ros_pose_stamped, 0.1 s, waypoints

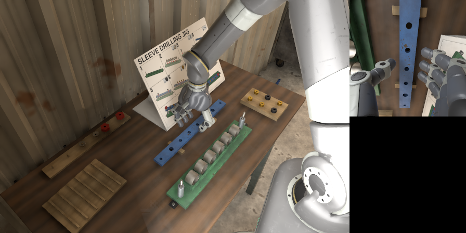R 475 -250 57, 0 0 -100, 98 -21 0, 51, tips 0 -38 176, 30 36 178, 0 36 178, -30 36 178. Base. Camera 217 410 816, 32 -62 -72, -88 -47 2
pose: {position: {x: 0.4747, y: -0.2503, z: 0.0570}, orientation: {x: 0.777, y: 0.629, z: 0.000, w: 0.000}}
gripper: {position: 0.0508}
thumb: {thumb_x: 0.0000, thumb_y: -0.0381, thumb_z: 0.1759}
index: {index_x: 0.0303, index_y: 0.0360, index_z: 0.1780}
middle: {middle_x: 0.0000, middle_y: 0.0360, middle_z: 0.1779}
ring: {ring_x: -0.0303, ring_y: 0.0359, ring_z: 0.1781}
base: {forward: 0.0000, left: 0.0000, turn_left: 0.000}

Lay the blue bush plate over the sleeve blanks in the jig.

pose: {position: {x: 0.4747, y: -0.2503, z: 0.0420}, orientation: {x: 0.777, y: 0.629, z: -0.001, w: -0.001}}
gripper: {position: 0.0516}
thumb: {thumb_x: 0.0000, thumb_y: -0.0386, thumb_z: 0.1760}
index: {index_x: 0.0303, index_y: 0.0364, index_z: 0.1781}
middle: {middle_x: 0.0000, middle_y: 0.0364, middle_z: 0.1780}
ring: {ring_x: -0.0303, ring_y: 0.0362, ring_z: 0.1782}
base: {forward: 0.0000, left: 0.0000, turn_left: 0.001}
